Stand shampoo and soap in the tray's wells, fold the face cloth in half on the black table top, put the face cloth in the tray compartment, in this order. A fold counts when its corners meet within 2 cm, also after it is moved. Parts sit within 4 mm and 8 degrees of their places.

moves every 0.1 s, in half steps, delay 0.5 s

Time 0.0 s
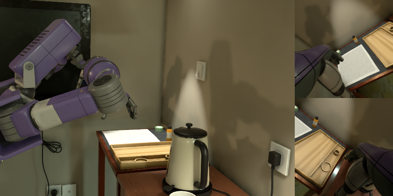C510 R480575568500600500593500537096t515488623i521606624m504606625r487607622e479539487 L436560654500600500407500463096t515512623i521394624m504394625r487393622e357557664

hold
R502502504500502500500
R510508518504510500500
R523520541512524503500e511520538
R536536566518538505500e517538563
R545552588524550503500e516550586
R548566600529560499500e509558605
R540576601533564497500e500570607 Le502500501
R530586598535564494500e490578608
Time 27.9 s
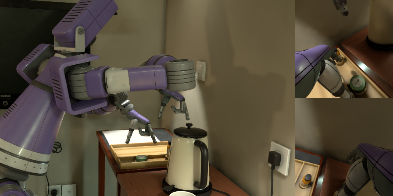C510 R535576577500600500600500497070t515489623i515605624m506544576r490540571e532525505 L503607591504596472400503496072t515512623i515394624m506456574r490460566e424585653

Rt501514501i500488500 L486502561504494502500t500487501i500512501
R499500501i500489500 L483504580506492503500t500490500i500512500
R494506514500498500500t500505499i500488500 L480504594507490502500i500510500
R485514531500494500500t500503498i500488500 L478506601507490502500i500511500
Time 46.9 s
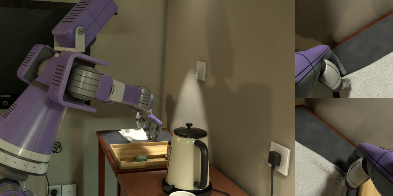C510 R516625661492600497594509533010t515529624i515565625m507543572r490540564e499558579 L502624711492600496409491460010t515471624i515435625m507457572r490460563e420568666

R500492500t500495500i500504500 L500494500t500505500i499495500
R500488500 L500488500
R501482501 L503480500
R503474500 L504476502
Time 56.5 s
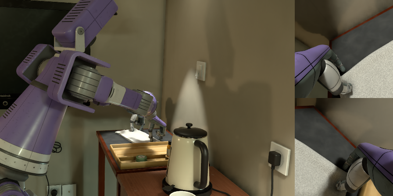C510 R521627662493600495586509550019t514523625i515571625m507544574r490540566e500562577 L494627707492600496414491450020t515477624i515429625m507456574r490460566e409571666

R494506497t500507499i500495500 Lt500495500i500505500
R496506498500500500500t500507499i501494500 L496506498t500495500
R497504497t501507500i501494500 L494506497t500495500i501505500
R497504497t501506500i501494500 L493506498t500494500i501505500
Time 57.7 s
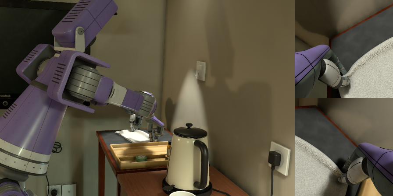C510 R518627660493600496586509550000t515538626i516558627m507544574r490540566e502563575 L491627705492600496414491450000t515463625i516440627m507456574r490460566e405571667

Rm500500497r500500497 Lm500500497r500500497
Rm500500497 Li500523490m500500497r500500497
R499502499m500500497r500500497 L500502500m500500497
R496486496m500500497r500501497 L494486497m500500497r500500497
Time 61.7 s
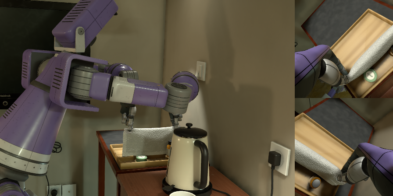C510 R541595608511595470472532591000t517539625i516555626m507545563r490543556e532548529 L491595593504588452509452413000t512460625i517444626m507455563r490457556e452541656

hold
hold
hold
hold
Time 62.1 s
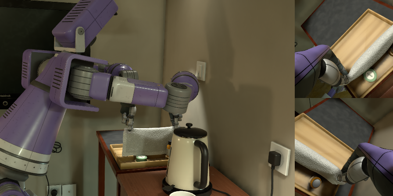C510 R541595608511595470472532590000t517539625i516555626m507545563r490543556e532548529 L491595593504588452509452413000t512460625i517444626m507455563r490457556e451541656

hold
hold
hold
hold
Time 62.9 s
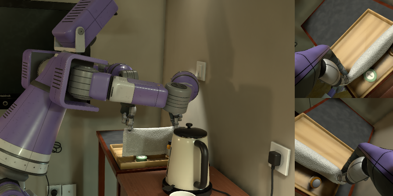C510 R541595608511595470472532590000t517539625i516555626m507545563r490543556e532548529 L491595593504588452509452413000t512460625i517444626m507455563r490457556e451541656

hold
R498516504 L498516504
R495532515501500499500 L497532514504500502500
R489538538504500502500 L489536535511498500500
R482534559506500503500 L482532556517496500500
R479530570508502503500 L477528569521496502500
R477530572508502503500 L477530572523496503500
R479538567508502503500 L480538566521496502500e474498519
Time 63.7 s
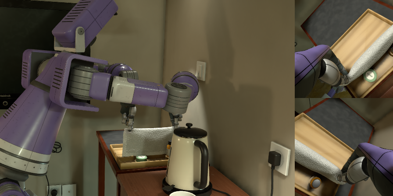C510 R541596608511595470472532591000t517539625i516555626m507545563r490543556e532548530 L491596593504588452509452413000t512460625i517444626m507455563r490457556e451542656

R480548563507502502500 L480548560520496503500
R485558551507500502500 L483556549516496502500
R489560538 L488560537513498502500
R494550523503500500500 L494550523
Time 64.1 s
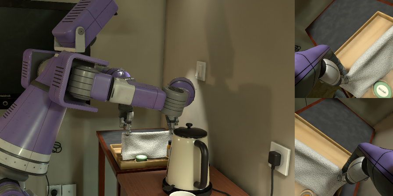C510 R537604622508596474472527592000t517539625i516555626m507545563r490543556e528554542 L487604607504593465511464407000t512460625i517444626m507455563r490457556e445544661

R497534511t500523490i504476490 L497534511506498500500
R498520504503500500500t500516493i503484493m500500502r500499502 L498518504t505486494i502515493m500500502r500500502
Rt498501498i500498498m500498507r500499505 L500504500500500500500t504501498i500502497m500501504r500502506
Rt497491499i498509499m500500508r500498509 L500500500t503511500i498492499m500503508r500501507
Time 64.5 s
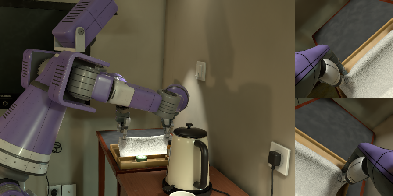C510 R533615634506598479472522593000t517539625i516555627m507545563r490543556e522560552 L483615619503597477515477404000t512460625i517444626m507455563r490457556e441548663

Rt498489499i499510499m499499509r500498508 Lt503513501i498491500m499501508r500500507
Rt498489500i499511499r500499505 Lt502512500i498491500r500501505
Rt500495500i500505500 Lt500505500i499496500m500499504
Ri500501500m500500501r500500501 Lt500501500i500499500m500500502
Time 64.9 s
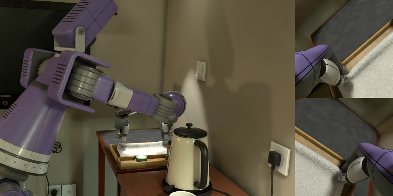C510 R532622637506598480472521594000t517539625i517555626m507545564r490542557e520562554 L482622622503598480515480403000t512460624i517443626m507455564r490458557e441550663

Lt500499500
R500498500t500501500 L500498500i500501500
R501496501 L500496500t500499500
R501492501 L500494500
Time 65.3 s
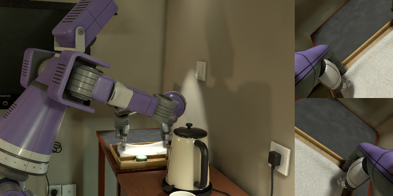C510 R532622637506598480472521594010t515529624i515565625m506544574r490540565e520562553 L482622622503598480515480403011t515471625i515435625m506457572r490459564e440550663

R500486500t500498500i499501500 L500486500t500501500i500498500
R500466500 L500466500t500502500
R500444500e513468496 L500442500e498464507
R500422500i500501500e517456495 L497420508e494444511
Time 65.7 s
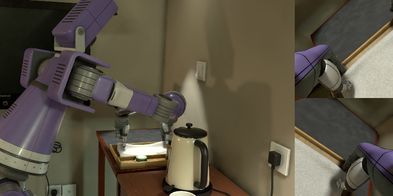C510 R532621637506598480472521594012t515528624i516566625m506543574r490540566e521562554 L482621622503598480515480403012t515472624i515434625m506457574r490460566e440550663

R500406500 L495404515e488422511
R499416499 L492418521e481420512
R500436500 L494440523e480428508
R500470500 L495470515e486460505
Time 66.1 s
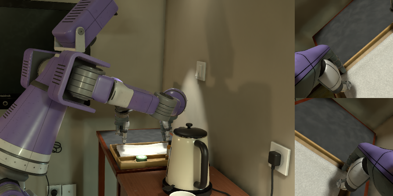C510 R532614637506598480472521594014t515526624i515567625m506544574r490540566e522558553 L482614622503598480515480403014t515474624i515433625m506457574r490460566e440546664

Le496486501
hold
hold
hold
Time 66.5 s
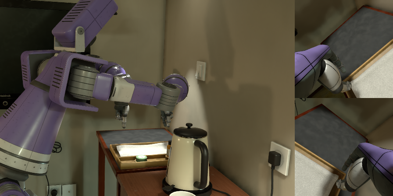C510 R532597637506598480472521594014t515526624i515567625m506544575r490540566e525550552 L481597626503598480515480403015t515474624i515433625m506457574r490460566e436530666

hold
hold
R500500500
hold
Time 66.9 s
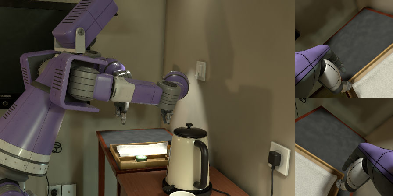C510 R532596637506598480472521594014t515526624i515567625m506544575r490540566e525549552 L481595627503598480515480403015t515474624i515433625m506457574r490460566e436528666

hold
hold
hold
hold
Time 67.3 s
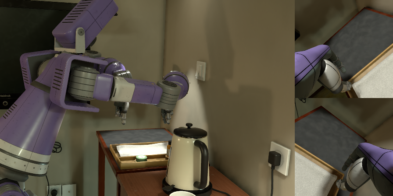C510 R532596637506598480472521594014t515526624i515567625m506544575r490540566e525549552 L481595627503598480515480403015t515474624i515433625m506457574r490460566e436528666

hold
hold
hold
hold
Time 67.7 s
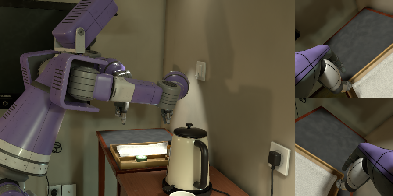C510 R532596637506598480472521594014t515526624i515567625m506544575r490540566e525549552 L481595627503598480515480403015t515474624i515433625m506457574r490460566e436528666

done
